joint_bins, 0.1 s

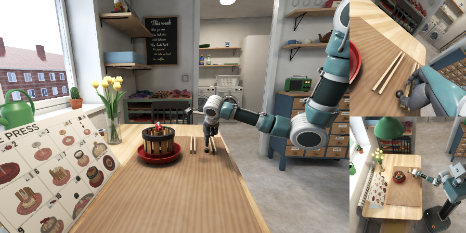R joints -9 17 47 99 -16 -91 68, 227 -594 814, 1 1 -100, -40 -91 -1, 19, tips 15 23 125, 15 70 126, 6 44 74, -10 40 66, -21 39 60. Torso joints 768. Base. Camera 595 99 1136, -28 -93 -24, -96 29 -1

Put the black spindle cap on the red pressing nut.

128 126 127 124 126 133 130 50 128 128 128 128 128 128 128 128 128 128 128 128 128 128 128 128 128 128 128
